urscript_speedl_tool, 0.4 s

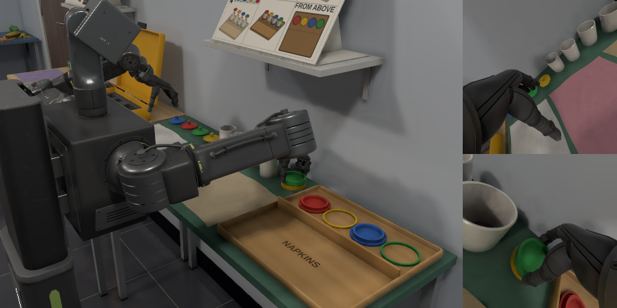R 186 611 1204, 0 100 0, 81 0 59, 69, tips 13 0 105, 20 83 106, 5 81 105, -8 33 49, -18 33 44. L -231 463 1426, 0 100 0, -81 0 -58, 81, tips 13 10 103, 18 -89 104, 3 -90 105, -11 -90 102, -24 -88 86. Base. Camera 645, 0 41 91, 100 0 0

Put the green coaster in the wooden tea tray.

speedl(in_tool([-0.014, -0.001, -0.054, 0.00, 0.00, 0.02]), a=5) # right
rq_move(82) # right
set_thumb([0.000, 0.000, 0.000]) # right
set_index([0.000, 0.000, 0.000]) # right
set_middle([0.000, 0.000, 0.000]) # right
set_ring([0.000, 0.002, -0.004]) # right
set_little([0.000, 0.003, -0.001]) # right
speedl(in_tool([0.000, 0.000, 0.000, 0.00, 0.00, 0.00]), a=5) # left
rq_move(0) # left
set_thumb([0.000, 0.000, 0.000]) # left
set_index([0.000, 0.000, 0.000]) # left
set_middle([0.000, 0.000, 0.000]) # left
set_ring([0.000, 0.000, 0.000]) # left
set_little([0.000, 0.000, 0.000]) # left
set_base([0.000, 0.000, 0.000])
